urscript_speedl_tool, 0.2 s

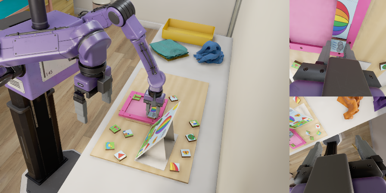R -104 526 606, 0 100 0, -53 0 -85, 94. L 104 936 1057, -1 100 0, 96 1 -29, 38. Base. Camera 1781, 4 62 78, 100 -7 0

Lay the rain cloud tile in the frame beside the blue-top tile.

speedl(in_tool([0.000, 0.000, 0.000, 0.00, 0.00, 0.00]), a=5) # right
rq_move(0) # right
speedl(in_tool([0.002, 0.003, 0.021, 0.00, 0.00, 0.00]), a=5) # left
rq_move(181) # left
set_base([0.000, 0.000, 0.00])
